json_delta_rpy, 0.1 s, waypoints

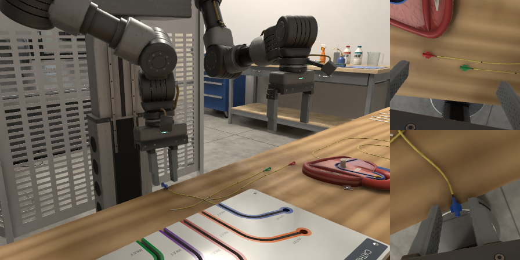R 459 -132 24, 14 -1 -99, -11 -99 0, 34. L 561 161 132, 0 0 -100, 0 -100 0, 110. Camera 1051 -470 321, -79 56 -26, 58 81 0

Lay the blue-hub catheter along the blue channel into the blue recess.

{"right": {"position": {"x": 8.5, "y": 0.7, "z": 47.9}, "rotation": {"roll": -0.1, "pitch": 0.4, "yaw": -0.1}, "grip": 0.58}, "left": {"position": {"x": -0.2, "y": 0.1, "z": 0.2}}}
